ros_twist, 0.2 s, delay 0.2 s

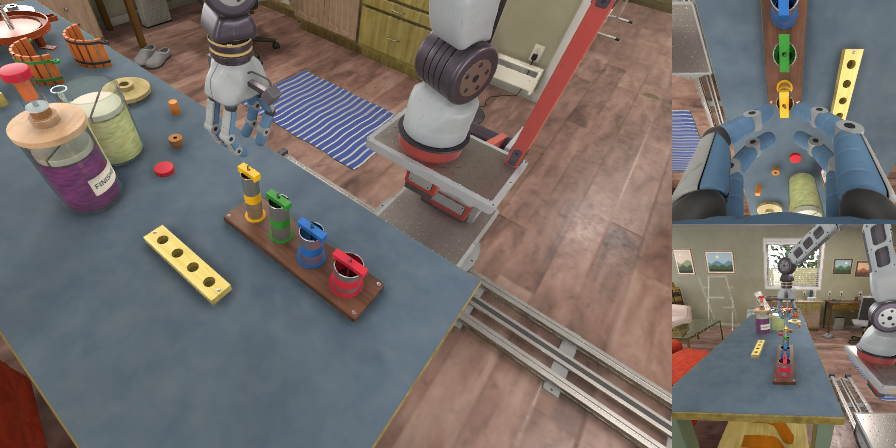R 719 -174 220, 0 -3 -100, 100 2 0, 21, tips 18 -19 146, 18 18 146, -18 19 147, -18 -19 147. Camera 1034 262 623, -52 -37 -77, -64 77 6

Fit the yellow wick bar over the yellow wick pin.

twist: {linear: {x: 0.001, y: 0.000, z: 0.050}, angular: {x: 0.00, y: 0.00, z: 0.00}}
gripper: {position: 0.021}
thumb: {thumb_x: 0.000, thumb_y: 0.000, thumb_z: 0.000}
index: {index_x: 0.000, index_y: 0.000, index_z: 0.000}
middle: {middle_x: 0.000, middle_y: 0.000, middle_z: 0.000}
ring: {ring_x: 0.000, ring_y: 0.000, ring_z: 0.000}
